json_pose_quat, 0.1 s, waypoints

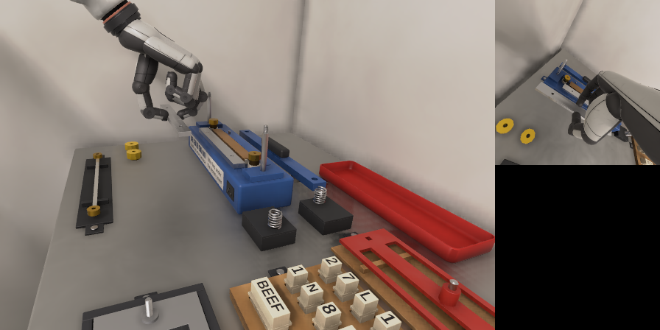R 594 132 100, 1 0 -100, 94 -35 1, 6, tips 24 46 154, 25 84 156, 9 64 89, -14 61 79, -31 60 72. Base. Camera 270 -430 266, 64 67 -38, 73 -68 5
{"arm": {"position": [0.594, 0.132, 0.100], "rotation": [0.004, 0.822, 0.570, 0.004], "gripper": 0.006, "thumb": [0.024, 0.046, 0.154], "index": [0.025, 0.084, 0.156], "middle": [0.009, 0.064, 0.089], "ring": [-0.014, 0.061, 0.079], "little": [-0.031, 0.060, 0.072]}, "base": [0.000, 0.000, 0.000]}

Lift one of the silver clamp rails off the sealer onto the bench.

{"arm": {"position": [0.576, 0.166, 0.075], "rotation": [-0.004, 0.821, 0.571, 0.000], "gripper": 0.000, "thumb": [0.025, 0.058, 0.150], "index": [0.027, 0.073, 0.151], "ring": [-0.014, 0.062, 0.079], "little": [-0.030, 0.059, 0.073]}, "base": [0.000, 0.000, -0.001]}
